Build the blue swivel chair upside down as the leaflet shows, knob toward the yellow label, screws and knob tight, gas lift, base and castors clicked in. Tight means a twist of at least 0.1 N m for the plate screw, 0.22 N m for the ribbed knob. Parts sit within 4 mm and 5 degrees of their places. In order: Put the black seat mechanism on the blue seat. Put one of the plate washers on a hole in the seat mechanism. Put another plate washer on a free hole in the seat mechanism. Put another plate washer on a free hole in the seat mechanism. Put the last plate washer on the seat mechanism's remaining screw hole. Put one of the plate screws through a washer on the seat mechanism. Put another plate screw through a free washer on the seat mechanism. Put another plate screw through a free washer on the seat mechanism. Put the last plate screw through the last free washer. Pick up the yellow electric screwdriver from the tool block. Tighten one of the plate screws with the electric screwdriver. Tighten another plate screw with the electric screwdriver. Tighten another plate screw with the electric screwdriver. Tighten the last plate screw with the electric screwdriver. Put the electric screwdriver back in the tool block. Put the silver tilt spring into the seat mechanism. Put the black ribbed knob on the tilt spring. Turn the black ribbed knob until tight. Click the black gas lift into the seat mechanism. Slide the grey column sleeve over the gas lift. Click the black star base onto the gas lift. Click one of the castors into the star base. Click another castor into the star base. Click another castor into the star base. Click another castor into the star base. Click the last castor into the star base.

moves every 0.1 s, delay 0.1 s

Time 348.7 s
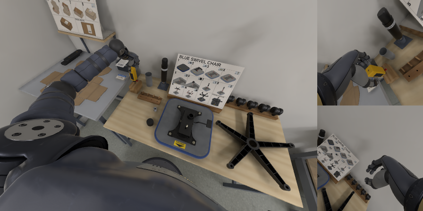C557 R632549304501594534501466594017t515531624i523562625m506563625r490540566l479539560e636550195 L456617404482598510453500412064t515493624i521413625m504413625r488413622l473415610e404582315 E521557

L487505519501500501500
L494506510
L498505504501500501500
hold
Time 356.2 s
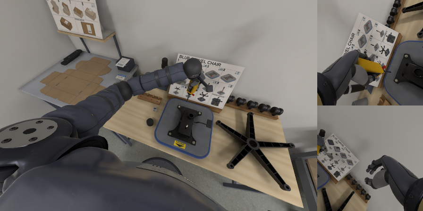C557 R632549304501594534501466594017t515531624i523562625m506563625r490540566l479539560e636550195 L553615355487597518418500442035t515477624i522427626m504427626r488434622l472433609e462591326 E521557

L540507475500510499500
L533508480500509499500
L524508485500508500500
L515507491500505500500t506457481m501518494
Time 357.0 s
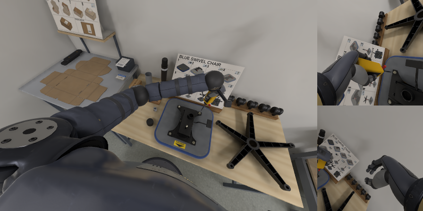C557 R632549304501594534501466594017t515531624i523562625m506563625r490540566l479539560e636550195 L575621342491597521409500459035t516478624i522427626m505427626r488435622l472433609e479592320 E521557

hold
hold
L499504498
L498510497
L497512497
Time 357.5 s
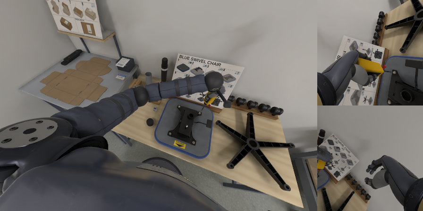C557 R632549304501594534501466594017t515531624i523562625m506563625r490540566l479539560e636550195 L575623342491597521409501459035t516478624i522427626m505427626r488435622l472433609e478592320 E521557

L498510499
L499507499
L500505499
L500504500
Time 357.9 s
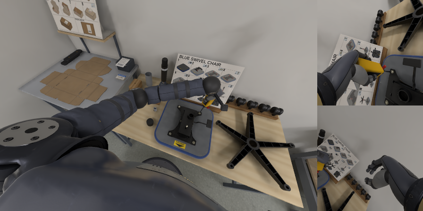C557 R632549304501594534501466594017t515531624i523562625m506563625r490540566l479539560e636550195 L574627341491597521409501459035t516478624i522427626m505427626r488435622l472433609e477595319 E521557

L500504500
L499505499
L499507499
L499508500
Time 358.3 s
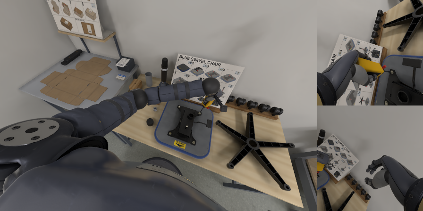C557 R632549304501594534501466594017t515531624i523562625m506563625r490540566l479539560e636550195 L575628341492597521409501459035t516477624i522427626m505427626r488435622l472433609e477595319 E521557

L499509501
hold
hold
hold
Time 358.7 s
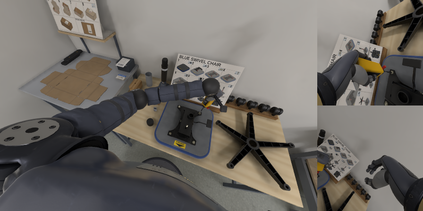C557 R632549304501594534501466594017t515531624i523562625m506563625r490540566l479539560e636550195 L575628342492597521409502459035t515477624i522427626m505427626r488435622l472433609e478595319 E521557

hold
hold
hold
L498509501
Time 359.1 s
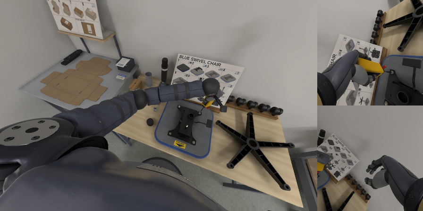C557 R632549304501594534501466594017t515531624i523562625m506563625r490540566l479539560e636550195 L575628342492597521409502459035t515477624i522427626m505427626r488435622l472433609e478596319 E521557

hold
hold
hold
L499509500
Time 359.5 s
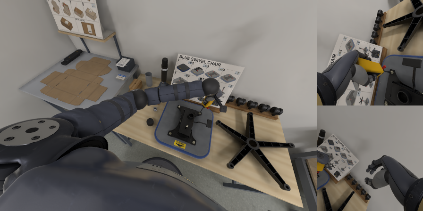C557 R632549304501594534501466594017t515531624i523562625m506563625r490540566l479539560e636550195 L575629342492597521409502459035t515477624i522427626m505427626r488435622l472433609e478596319 E521557

hold
hold
hold
hold
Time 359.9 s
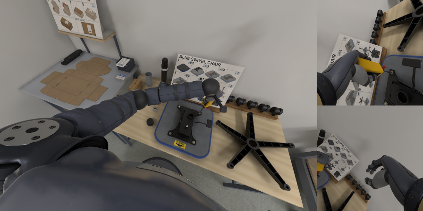C557 R632549304501594534501466594017t515531624i523562625m506563625r490540566l479539560e636550195 L575629342492597521409502459035t515477624i522427626m505427626r488435622l472433609e478596319 E521557

L498509501
hold
hold
hold
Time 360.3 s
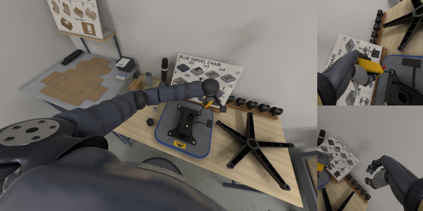C557 R632549304501594534501466594017t515531624i523562625m506563625r490540566l479539560e636550195 L575629342492597521409502459035t515477624i522427626m505427626r488435622l472433609e477596319 E521557

hold
L499509500
hold
hold
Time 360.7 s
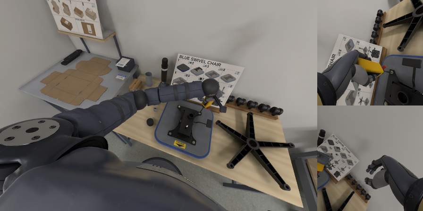C557 R632549304501594534501466594017t515531624i523562625m506563625r490540566l479539560e636550195 L575629342492597521409502459035t515478624i522427626m505427626r488435622l472433609e477596319 E521557

hold
L498509501
Lt507457481m500518493
hold
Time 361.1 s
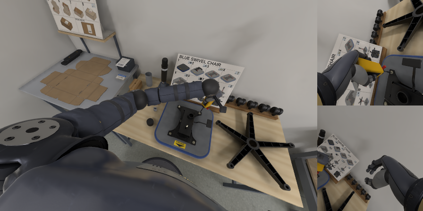C557 R632549304501594534501466594017t515531624i523562625m506563625r490540566l479539560e636550195 L575629342492597522409502459035t515478624i522427626m505427626r488435622l472433609e477596318 E521557

hold
hold
L499507500
L500504500t499457482m500515495e498499502
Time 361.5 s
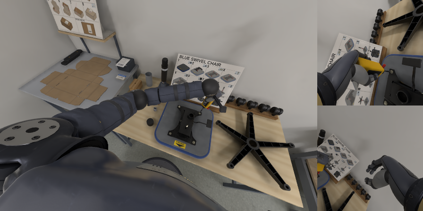C557 R632549304501594534501466594017t515531624i523562625m506563625r490540566l479539560e636550195 L575630342492597521409501458034t523478624i521427626m504430625r488435622l472433609e478596319 E521557

L501502500e498498502
Lt491457482m501511496e498499501
L502502499t487457482m501509496
Lt484457482
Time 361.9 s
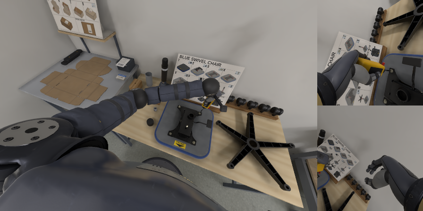C557 R632549304501594534501466594017t515531624i523562625m506563625r490540566l479539560e637550195 L574629342490597520410500457031t532477623i519427626m504434624r488435622l472433609e478595319 E521557

Lt482457482
hold
Lt481457481
L502502499501502499500
L502501499501497499500
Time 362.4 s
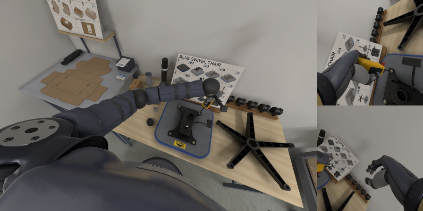C557 R632549304501594534501466594017t515531624i523562625m506563625r490540566l479539560e636550195 L574629342490597520410500457032t531477623i519426626m504434625r488435622l472433609e478595319 E521557

L502499499501492499500
L502498500500488499500
L503497500500486499500t484457481m502512495e509496498
L502496500501485499500e510490502
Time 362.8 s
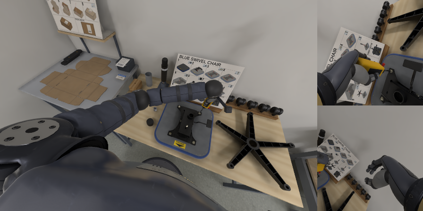C557 R632549304501594534501466594017t515531624i523562625m506563625r490540566l479539560e636550195 L574629341487598518417500444033t525477624i520426626m504431625r488435622l472433609e480596317 E521557

L502495500501484499500e511487503
L501495500501484499500t489457481e512486503
L501495500501484500500e513485502
L500495500500485500500e513484502
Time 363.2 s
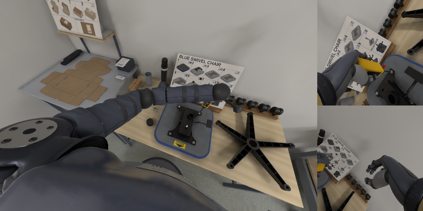C557 R632549304501594534501466594017t515531624i523562625m506563625r490540566l479539560e636550195 L574629341484598515434501425035t516477624i522426626m506428626r488435622l472433609e485591317 E521557

L499495499500488500500e511485502
L499495499500493501500t500458481i498527490m499518493e507490501
Le503495501
Lt504458481i498526491
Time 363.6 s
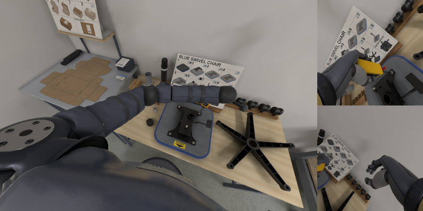C557 R632550304500594534501466594017t515531624i523562625m506563625r490540566l479539560e636550194 L574629341482598513450502414035t508478624i523428625m506427626r488434622l472433609e489586317 E521557

L498497498t509457482i498523492r500507498
Lt513456482i498521493
hold
Lt514455482i498522493r500501500
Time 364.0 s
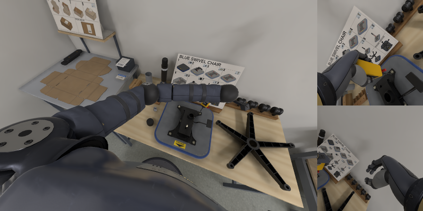C557 R632549304501594534501466594017t515531624i523562625m506563625r490540566l479539560e636550195 L575628341481597513449501414034t504479623i522431625m506428625r487436621l472433609e490586318 E521557

Li498523492r500499500
Lt513455481r500498500
L499499499
Lt512455481i499525491r500502500
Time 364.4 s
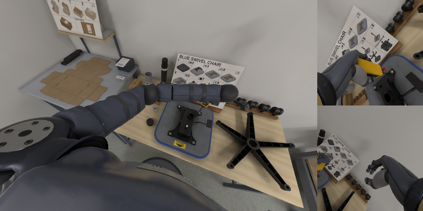C557 R632549304501594534501466594017t515531624i523562625m506563625r490540566l479539560e636550195 L574628341481597512449501414035t508479624i521430625m505428625r487437621l472433609e490586318 E521557

Lt512455481r501504499
L500499499r501502499
Lr500498501
L500497499
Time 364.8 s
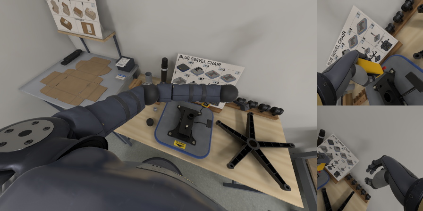C557 R632549304501594534501466594017t515531624i523562625m506563625r490540566l479539560e636550195 L574628341481597512449501414035t513479624i522429625m505428625r488439620l472433609e490586318 E521557

L500495500r500499500e499494503
L499492500m500516494r500499500e499490506
L498488501e498488507
L494484502500502500500r500502499e493485511
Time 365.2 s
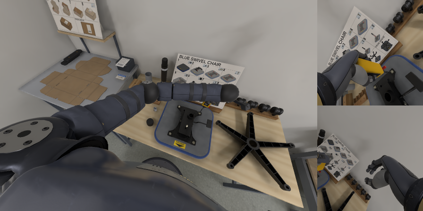C557 R632549304501594534501466594017t515531624i523562625m506563625r490540566l479539560e636550195 L574627341481597512449501414035t514479624i522429625m505428625r487437621l472433609e490584319 E521557

L488481504500505500500e485485515
L479481508499507501500e476489517
L470482511499509501500e466493518
L463486514500511501500e457495519
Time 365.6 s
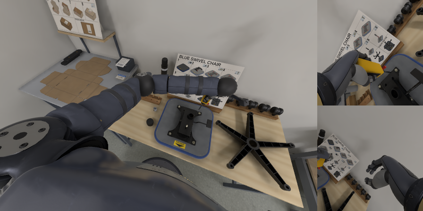C557 R632549304500594534501466594017t515531624i523562625m506563625r490540566l479539560e636550195 L569620343481597513444501417035t514479624i522428625m505428625r487438620l472433609e483578325 E521557

L457490516500513502500e450496517
L456496516500514502500t508455480m499516495e448497513
L459502516500513502500
L465506514500511502500
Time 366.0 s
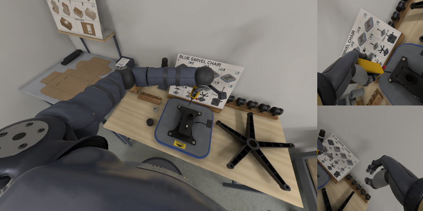C557 R632549304500594534501466594017t515531624i523562625m506563625r490540566l479539560e636550195 L552616349482597517429500429035t515479624i522428625m505429625r487438620l472433609e463577332 E521557

L473508511499508501500
L482508507499505501500
L490508504500503501500t504455481i499528491r500499501
L496505502
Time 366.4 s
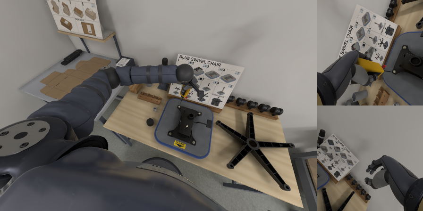C557 R632549304501594534501466594017t515531624i523562625m506563625r490540566l479539560e636550195 L540620354483597519421498439035t518479624i521428625m504429625r487439620l472433609e448578332 E521557

hold
Lt503456480r500497501
hold
hold
Lt502456481r500501499
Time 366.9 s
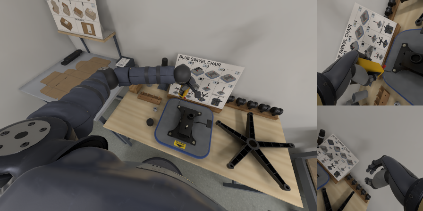C557 R632549304501594534501466594017t515531624i523562625m506563625r490540566l479539560e636550195 L539621355482596519420497440035t518478624i521427626m504429625r487436622l472433609e447578332 E521557

hold
Lr500503499
hold
L500502499499500499500
L500507500498500496500t502456481i499529490m501516494r500499500
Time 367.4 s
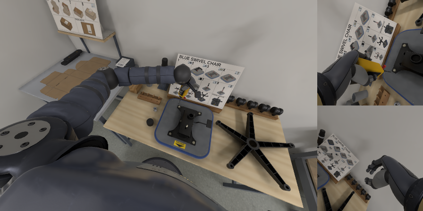C557 R632549304501594534501466594017t515531624i523562625m506563625r490540566l479539560e636550195 L539621355482596519420497440035t517478624i521427626m504429625r487438621l472433609e447578332 E521557

L500510501498500496500
L500511500498500497500
L500509500i498528490m500516494r501503499
L500506500499500499500
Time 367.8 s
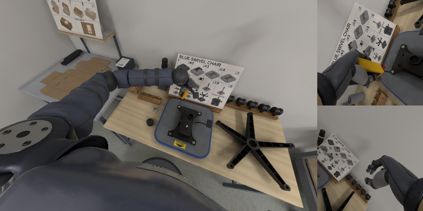C557 R632549304501594534501466594017t515531624i523562625m506563625r490540566l479539560e636550195 L539625355487598517420499440035t516478624i522427626m505428625r487437621l472433609e445581331 E521557

L500504499
L499504499r500501500
L499505500
L499507500
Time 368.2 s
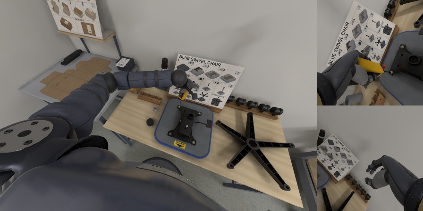C557 R632549304501594534501466594017t515531624i523562625m506563625r490540566l479539560e636550195 L539628355488598516420500440035t516478624i521427625m505428625r488438620l472433609e444582331 E521557

L500508499r500499500
L499509499
L499509500
L498509500t506457481r500502500
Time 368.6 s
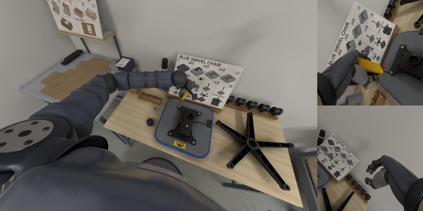C557 R632549304501594534501466594017t515531624i523562625m506563625r490540566l479539560e636550195 L540628356488598516420501440035t514478624i521427625m505428625r488438620l472433609e445583331 E521557

hold
hold
L498509500r500497501
hold
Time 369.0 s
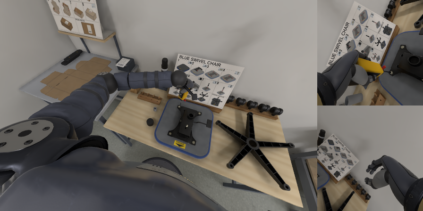C557 R632549304501594534501466594017t515531624i523562625m506563625r490540566l479539560e636550195 L540628356489598517420501440035t514478624i521428625m505428625r487438621l472433609e445583331 E521557

L499509500
Lr500501500
L498509499
hold
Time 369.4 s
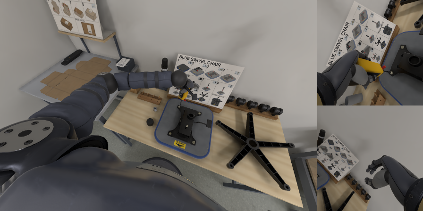C557 R632549304501594534501466594017t515531624i523562625m506563625r490540566l479539560e636550195 L540628356489598517420501440035t514478624i521428625m505428625r487436621l472433609e445583331 E521557

L498509500t507456481r500499500
L498509500
hold
Lr500501499
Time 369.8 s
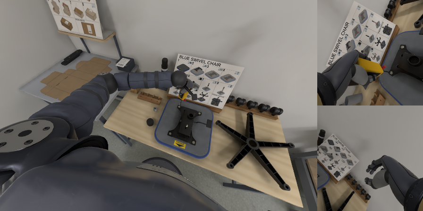C557 R632549304501594534501466594017t515531624i523562625m506563625r490540566l479539560e636550195 L540629356489598517420501440035t515478624i521428625m505428625r487437621l472433609e445583331 E521557

L498509500
Lr501502499
L499509500m500516495r501503499
hold
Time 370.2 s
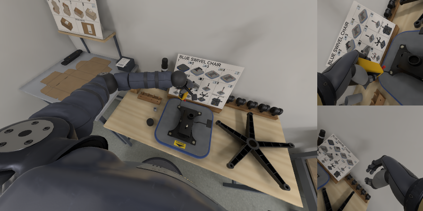C557 R632549304501594534501466594017t515531624i523562625m506563625r490540566l479539560e636550195 L540629356489598517420501440035t515478624i521427625m505428625r487437621l472433609e445583331 E521557

L498509499
L498509500
Lr500501500
hold
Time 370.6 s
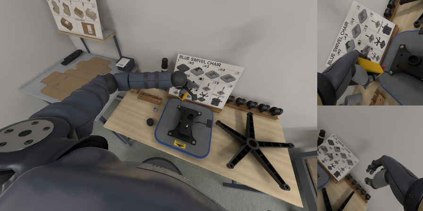C557 R632549304501594534501466594017t515531624i523562625m506563625r490540566l479539560e636550195 L540629356488598516420501440035t515478624i521428625m505428625r488438620l472433609e445583331 E521557

hold
L498509499r500499500
L498509500
hold
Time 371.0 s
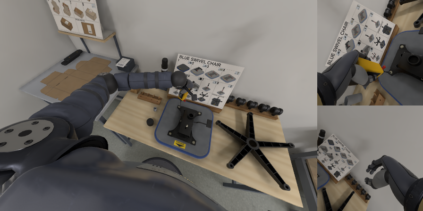C557 R632549304501594534501466594017t515531624i523562625m506563625r490540566l479539560e636550195 L540629356488598516420500440035t515478624i521428625m505428625r488438621l472433609e445583331 E521557

Lr500503499
hold
L498509500500500500500
Lr501500500
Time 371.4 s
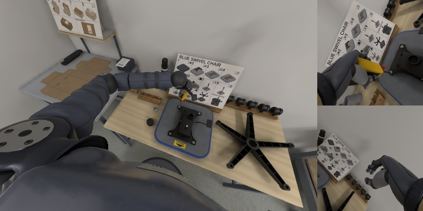C557 R632549304501594534501466594017t515531624i523562625m506563625r490540566l479539560e636550195 L540629356488598516420500440035t515478624i521428625m505428625r487438620l472433609e445583331 E521557

L498507500
L499504500e499498501
L499503501
L499503501
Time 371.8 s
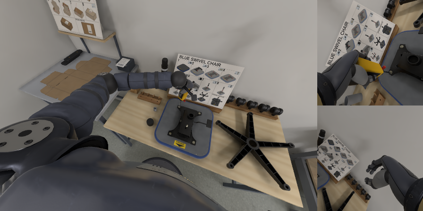C557 R632549304501594534501466594017t515531624i523562625m506563625r490540566l479539560e636550195 L540629355488598516420500440035t515478624i521428625m505428625r488438621l472433609e445583331 E521557

hold
hold
hold
hold
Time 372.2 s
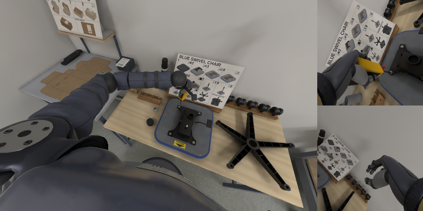C557 R632549304501594534501466594017t515531624i523562625m506563625r490540566l479539560e636550195 L539629355488598516420500440035t515478624i521427625m505428625r488438621l472433609e444582331 E521557

hold
hold
hold
hold
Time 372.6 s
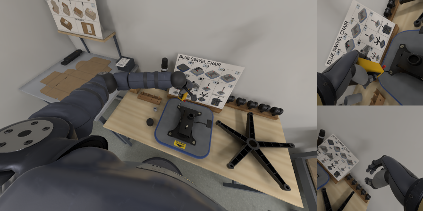C557 R632549304501594534501466594017t515531624i523562625m506563625r490540566l479539560e636550195 L539630355488598516420500440035t517478624i521427625m505428625r488438620l472433609e444583330 E521557

L500502500
L500504500
hold
hold
hold
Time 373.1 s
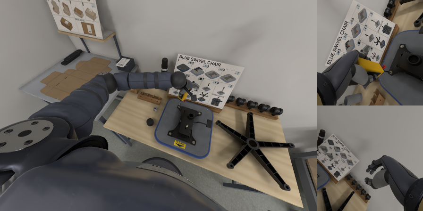C557 R632549304501594534501466594017t515531624i523562625m506563625r490540566l479539560e636550195 L539630355488598517420501440035t517478624i521427625m505428625r488438620l472433609e444583331 E521557

L500505500
Lt501456481i500529490r499497501
hold
Lt493457482i501530490m500511496r499500500
